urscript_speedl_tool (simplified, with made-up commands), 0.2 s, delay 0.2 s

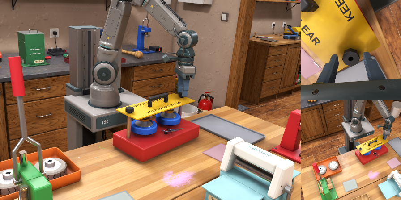R 164 411 1300, 1 100 -1, -27 1 96, 46. Base. Camera 599, 2 33 94, 100 -7 0

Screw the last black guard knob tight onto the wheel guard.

speedl(in_tool([0.008, 0.010, -0.111, 0.00, 0.00, -0.21]), a=5)
rq_move(71)
set_base([0.000, 0.000, 0.00])
